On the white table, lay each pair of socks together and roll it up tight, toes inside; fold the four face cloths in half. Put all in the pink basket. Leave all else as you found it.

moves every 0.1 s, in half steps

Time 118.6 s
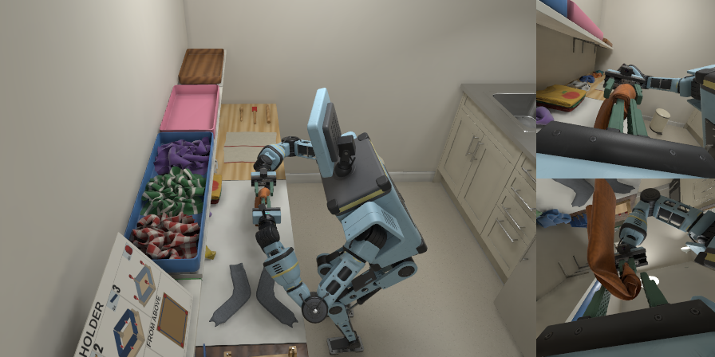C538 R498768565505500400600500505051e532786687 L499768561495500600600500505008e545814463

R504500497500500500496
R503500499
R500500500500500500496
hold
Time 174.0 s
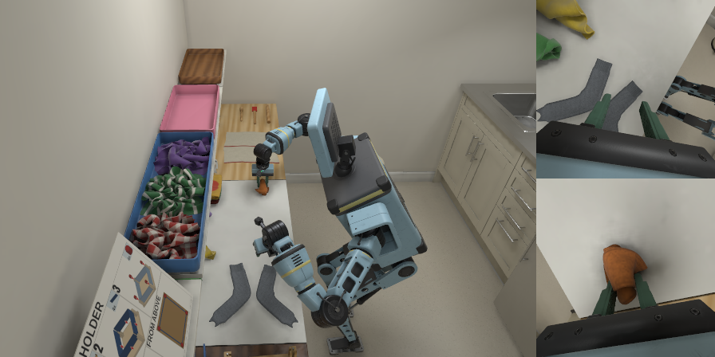C538 R495830655500600500400500496031e553764706 L499789506484591539592499539051e552780436

R501496498500508500500
R501492498501516498500
R504490497501522498500
R503488495500528500500
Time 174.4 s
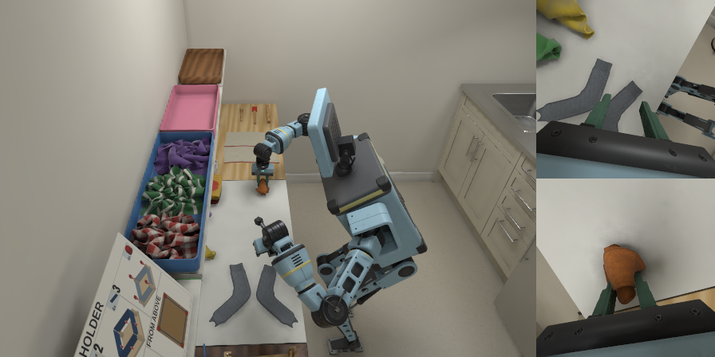C538 R495829655501600500400501506031e553764706 L499789506484591539592499539051e552780436

R503488495500532500500
R505490496499532497500
R505494496497532496500
R504496497497532496500
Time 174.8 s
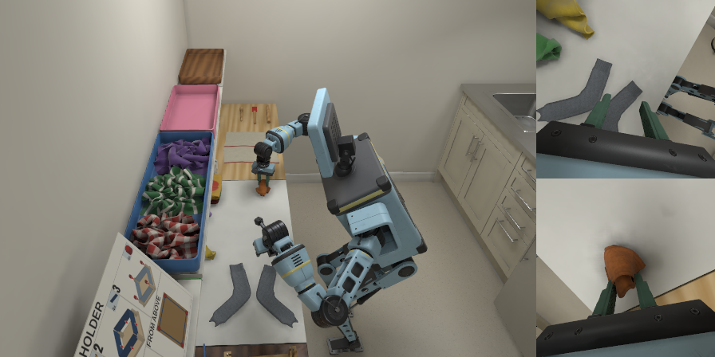C538 R496827654501600499405502530031e553764706 L499789506484590539592499539051e552780436

R505498498498532495500
R506498497497532494500
R505498496496530495500
R505500496496530495500
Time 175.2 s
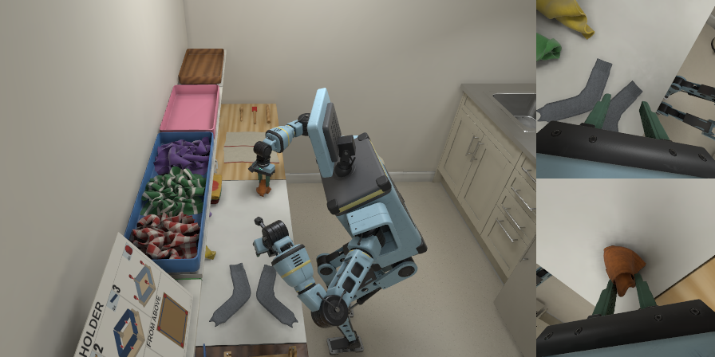C538 R497826653504600496414506551031e553764706 L499789506484590539592499539051e552780436

R505500496496532495500
R505500496496532495500
R504498497496532495500e505494503
R504498497496530495500 Le501494498
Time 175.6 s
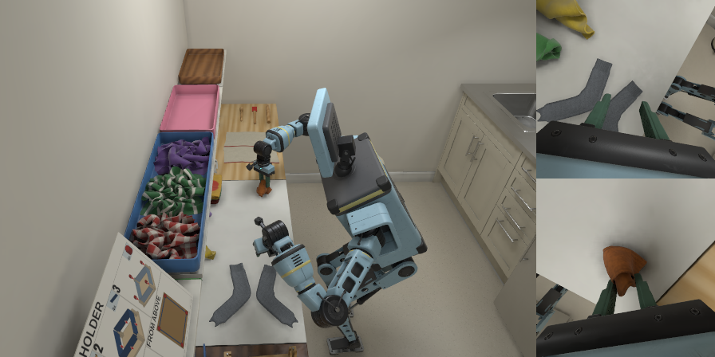C538 R498826652506599492427510568031e554764707 L499789506484590539592499539051e552780436

R505498496496530495500
R506500497496532495500
R506500497497532494500
R504500497497530494500
